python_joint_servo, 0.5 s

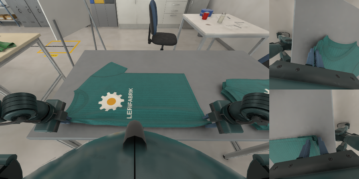R joints 106 93 -127 142 -119 70 145, 298 -323 828, 23 0 -97, -97 1 -23, 27. L joints 106 87 -129 143 -122 68 152, 305 302 826, 25 -1 -97, 97 0 25, 4. Torso joints 336. Base. Head 0 49. Camera 108 0 1261, 66 0 -75, 0 -100 0
right.servo_j([1.853, 1.629, -2.223, 2.484, -2.073, 1.213, 2.527])
right.gripper.move(0.027)
left.servo_j([1.842, 1.524, -2.245, 2.498, -2.123, 1.189, 2.652])
left.gripper.move(0.004)
torso.move(0.336)
base.move(0.000, 0.000, 0.000)
head.move(0.001, 0.849)

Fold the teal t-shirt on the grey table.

right.servo_j([1.954, 1.588, -2.053, 2.398, -1.773, 1.385, 2.411])
right.gripper.move(0.061)
left.servo_j([1.960, 1.500, -2.084, 2.420, -1.805, 1.354, 2.510])
left.gripper.move(0.055)
